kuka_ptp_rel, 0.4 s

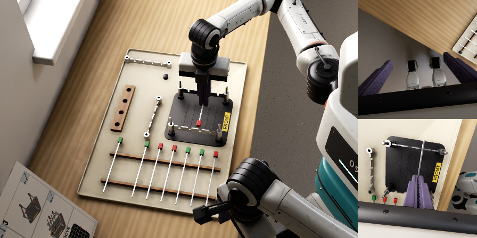R joints 81 106 -67 125 -80 99 -32, 270 -458 99, 0 0 -100, -79 61 0, 3. L joints 128 11 -100 76 -53 97 -116, 441 24 263, 0 0 -100, 0 -100 0, 128. Torso joints 260. Camera 704 362 1260, -24 -55 -80, -90 44 -4

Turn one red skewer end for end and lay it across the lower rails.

R: PTP_REL {A1 -1.45, A2 0.58, A3 -2.14, A4 0.59, A5 -1.60, A6 -3.22, A7 -0.34}
R: GRIP(0.0)
